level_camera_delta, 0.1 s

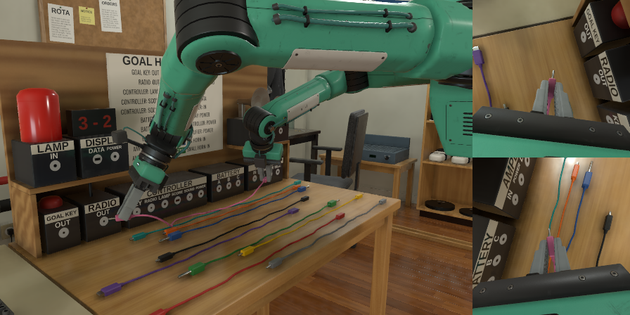R 90 283 1153, 12 86 50, 95 4 -30, 11. L -240 272 787, -48 86 -19, -39 -1 92, 11. Base. Camera 359, 0 19 98, 100 0 0

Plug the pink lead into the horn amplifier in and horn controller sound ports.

R508493507500482500489 L528501531500519500489 B500500500
